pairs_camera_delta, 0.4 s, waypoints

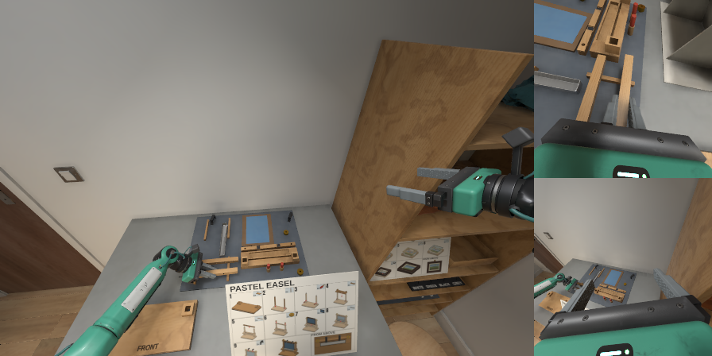R 318 7 430, -46 -14 88, 85 -34 39, 110. L -231 406 825, 70 51 49, 12 60 -79, 18. Base. Head -6 38. Camera 880, 0 -78 -62

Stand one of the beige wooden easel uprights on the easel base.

R: position x=+0 y=+0 z=+0 rotation rx=+0.1 ry=+0.0 rz=+0.0 | L: position x=+2 y=-23 z=-57 rotation rx=-18.0 ry=-13.3 rz=-12.6 grip=-17 | base forward=+0 left=+0 turn_left=+0.0
